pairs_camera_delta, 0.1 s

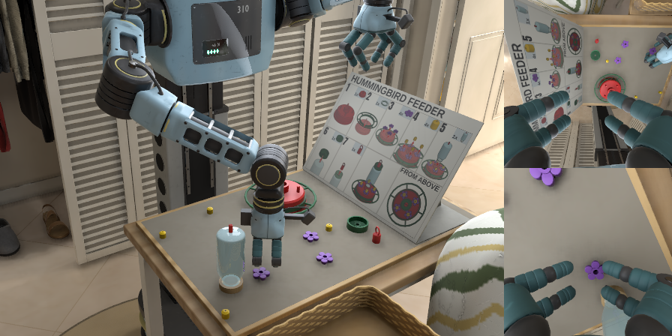R 29 192 1084, -2 88 47, -3 47 -88, 32, tips 19 -24 110, 19 24 109, -19 24 109, -19 -24 109. L 253 -216 1137, -1 88 47, -83 25 -50, 45, tips 19 31 115, 19 -31 115, -19 -31 115, -19 31 115. Base. Camera 711, 1 -89 -46

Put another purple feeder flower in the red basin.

R: position x=+1 y=+8 z=-11 rotation rx=-0.4 ry=-1.6 rz=-0.9 grip=-1 thumb thumb_x=+0 thumb_y=-1 thumb_z=+0 index index_x=+0 index_y=+0 index_z=+0 middle middle_x=+0 middle_y=+0 middle_z=+0 ring ring_x=+0 ring_y=+0 ring_z=+0 | L: position x=+0 y=+0 z=+0 grip=+1 thumb thumb_x=+0 thumb_y=+1 thumb_z=+0 index index_x=+0 index_y=+0 index_z=+0 middle middle_x=+0 middle_y=+0 middle_z=+0 ring ring_x=+0 ring_y=+0 ring_z=+0 | base forward=+0 left=+0 turn_left=+0.0
